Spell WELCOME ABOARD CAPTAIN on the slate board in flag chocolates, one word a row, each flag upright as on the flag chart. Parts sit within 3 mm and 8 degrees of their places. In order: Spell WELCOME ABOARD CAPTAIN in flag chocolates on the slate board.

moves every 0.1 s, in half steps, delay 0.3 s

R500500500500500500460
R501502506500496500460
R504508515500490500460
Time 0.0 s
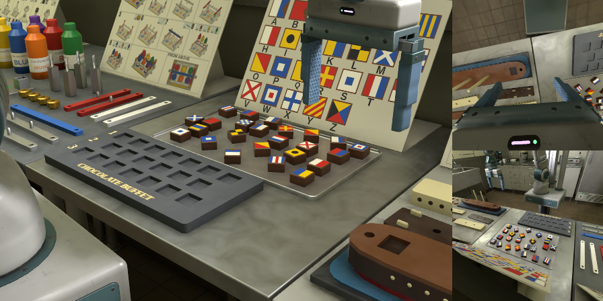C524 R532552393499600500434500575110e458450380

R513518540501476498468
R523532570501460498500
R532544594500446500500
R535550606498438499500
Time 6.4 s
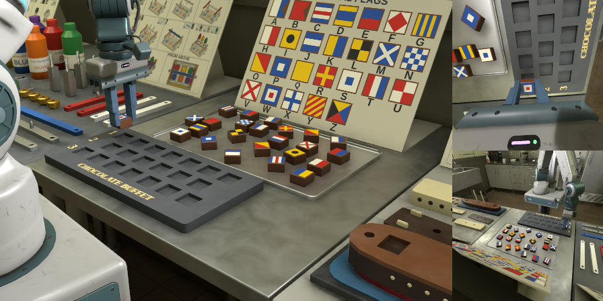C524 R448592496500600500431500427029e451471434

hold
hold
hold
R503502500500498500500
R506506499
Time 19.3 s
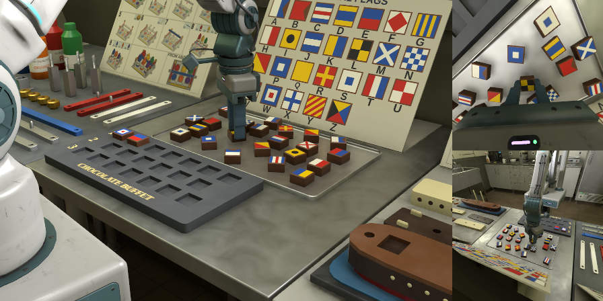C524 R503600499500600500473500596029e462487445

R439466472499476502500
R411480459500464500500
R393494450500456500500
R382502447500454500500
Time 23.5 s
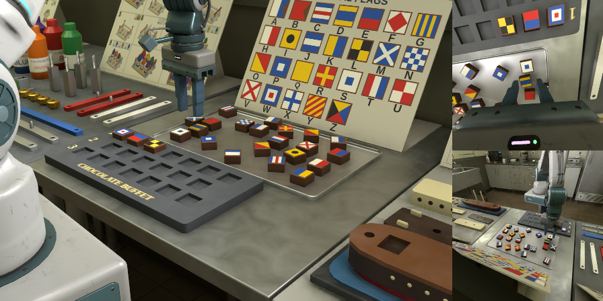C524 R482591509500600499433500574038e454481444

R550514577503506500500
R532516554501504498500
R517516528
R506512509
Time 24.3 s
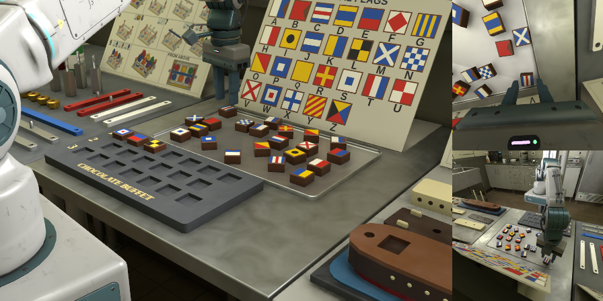C524 R499595536500600499439501579038e464516458

hold
R500512500500502500500
R501524498
R501528498
R501522498
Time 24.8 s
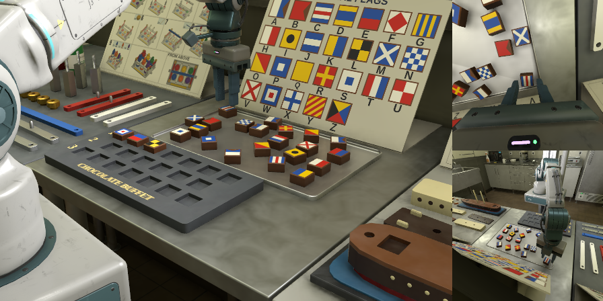C524 R499596536500600500439500579038e464516458

R500512500
hold
hold
R500500500500500500462
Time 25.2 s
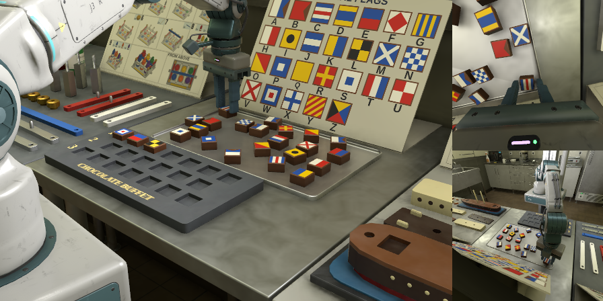C524 R499600536500600500440500580038e464518459

hold
hold
hold
hold
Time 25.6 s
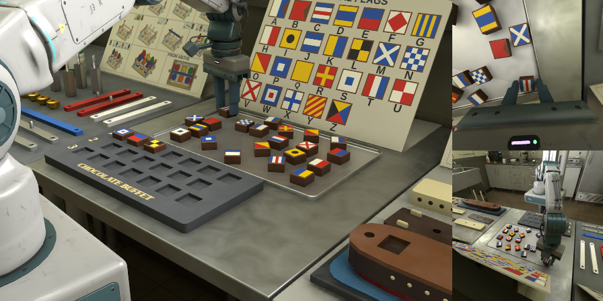C524 R499601536500600500440500580031e464518459

hold
R501486498
R501470498
R500454497500502500500
R496448489500506500500
R487454468500522500500
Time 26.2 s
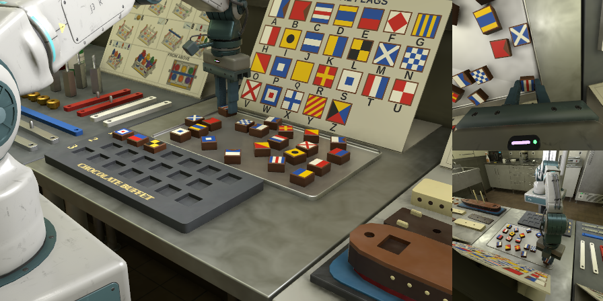C524 R499600536500600500440500580029e464518459

R475462439500540500500
R463478410500558500500
R453490393500568500500
R450498383499574502500
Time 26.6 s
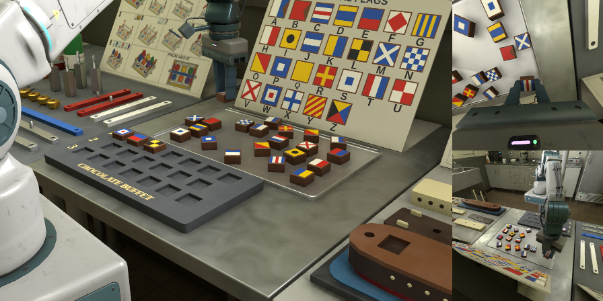C524 R498591531500600500448500585029e463509456

R451500381499574502500e441412451
R451500381499576502500
R451500381500576500500
R450502383500574500500
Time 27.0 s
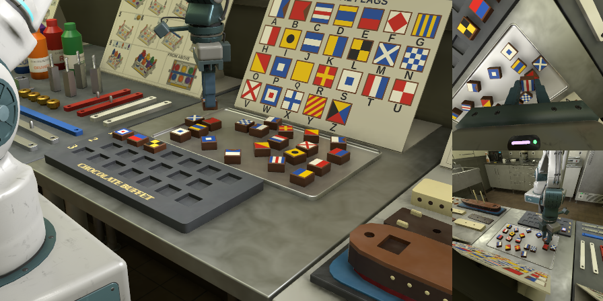C524 R488589510500600500493500600029e453485447

R451506386499572502500
R459512402499562502500
R469516424499548502500
R482518457499528502500
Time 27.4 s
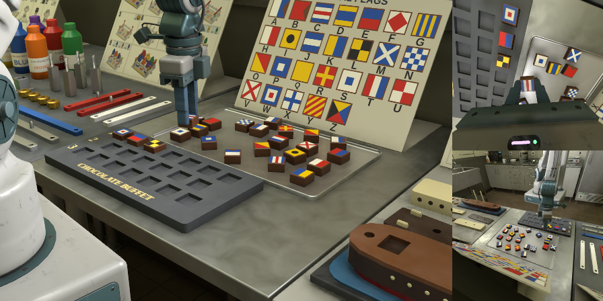C524 R478589487500600501544499590029e442471437

R492516481498512499500
R498510496
R500506500500500500500
hold
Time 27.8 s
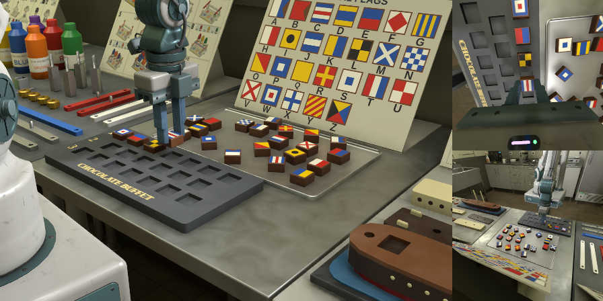C524 R472592473500600500568500573029e437465431

hold
hold
hold
R500508500500498500500
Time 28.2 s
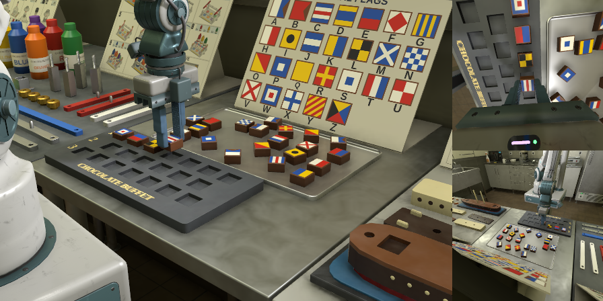C524 R472594473500600500569500573029e437466432

R500518500500496500500
R500526500
R500526500
R500520500
R501512498
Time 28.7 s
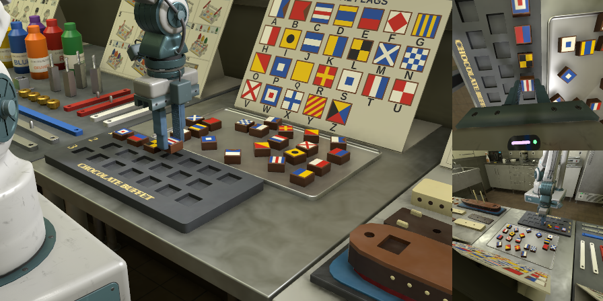C524 R472595473500600500568500574029e438467433

hold
hold
R500502500500500500510
R500502500500500500509
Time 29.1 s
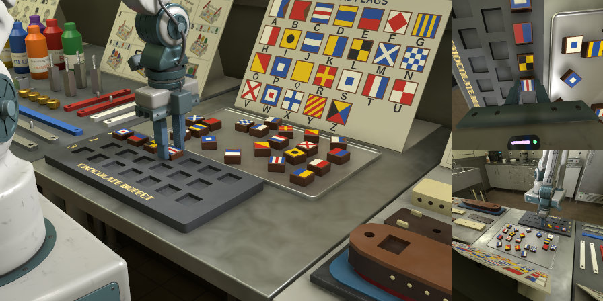C524 R472599473500600500567500574029e439469435

hold
hold
R500494500
R500484500
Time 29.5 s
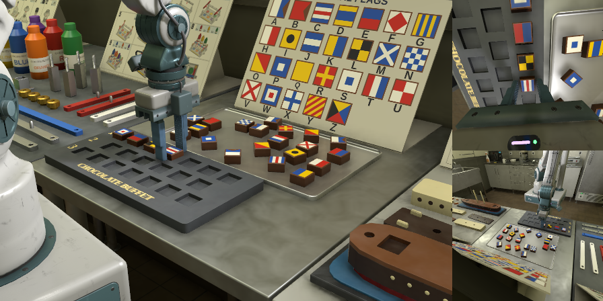C524 R472600473500600500567500574039e439469435

R502474501
R504468501
R522468507500494500500
R551474518500488500500
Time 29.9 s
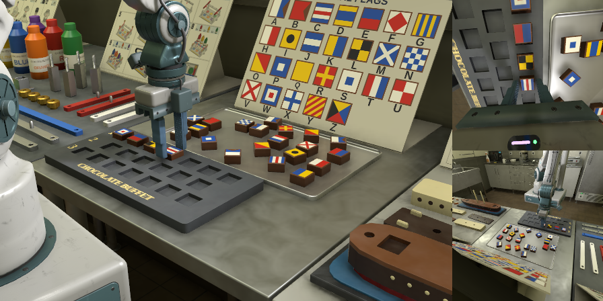C524 R472598474500600500567500574038e439468435

R583484529500482500500
R608494539500476500500
R620498543500472500500
R627500545500470500500
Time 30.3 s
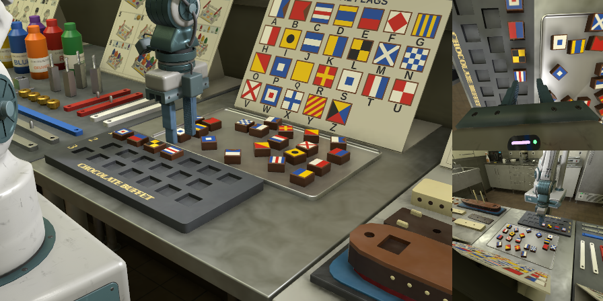C524 R479592476500600500563500577038e440467432

R627500544500470500500
R627500544500472500500
R627502544501472498500
R625506546501472498500
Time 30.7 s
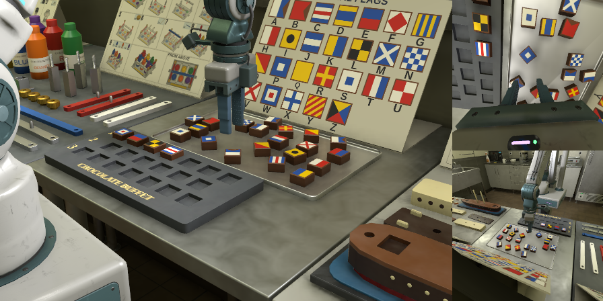C524 R503591484499600500547500588038e454474437

R613512539501474498500
R593516532500478500500
R562516524500484500500
R532516514
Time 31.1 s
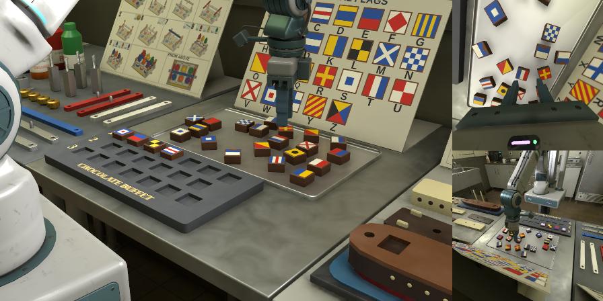C524 R529592493500600500529500596038e470488442

R509512504
R500508500501500498500
hold
hold
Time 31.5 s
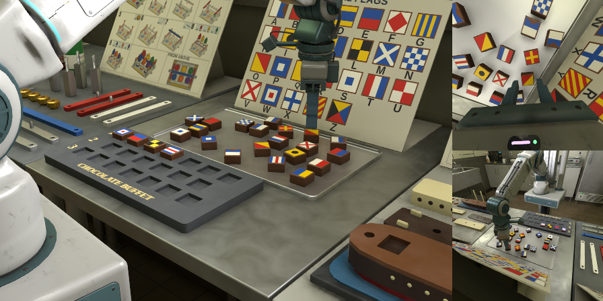C524 R540595497499600499520501598038e480501443

hold
hold
R503512500
R503524500
R501530498
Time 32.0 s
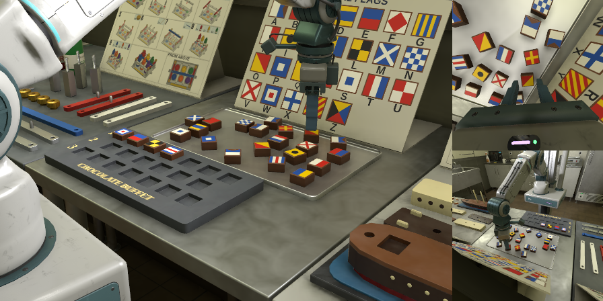C524 R540596497500600500520500598038e480502444

R500522500
R500514500
hold
hold
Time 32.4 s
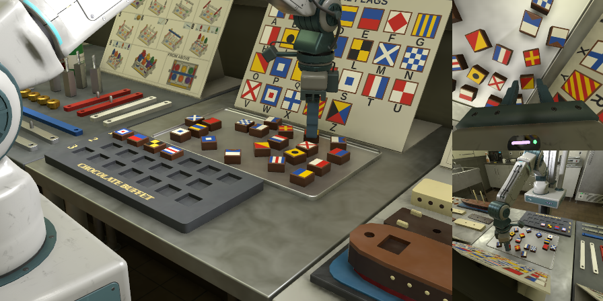C524 R540600497500600500520500598038e481504444

R500498500500500500462
hold
hold
hold
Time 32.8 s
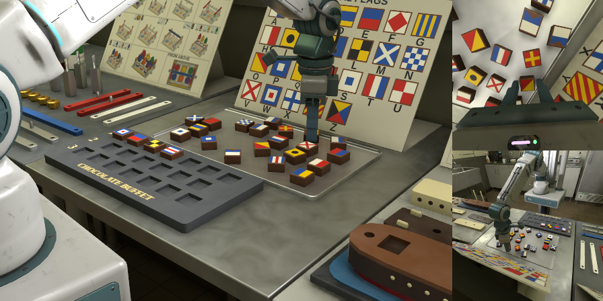C524 R540601497500600500520500598038e482505444

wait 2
R500484500
R498468499
R498452499500498500500
R492450497500494500500
R480454490500476500500
